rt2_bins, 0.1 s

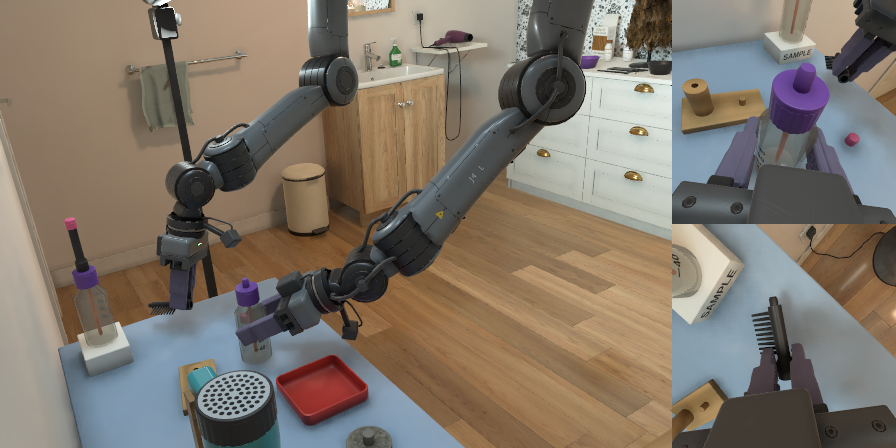R 491 -257 54, 26 -5 -96, -83 -53 -20, 17. L 484 -77 61, 49 -76 -43, -84 -54 0, 49. Base. Camera 979 565 555, -69 -62 -39, -64 76 -8

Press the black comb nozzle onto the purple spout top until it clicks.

0 129 134 139 126 109 142 255 128 128 128 128 128 128 145 128 128 128
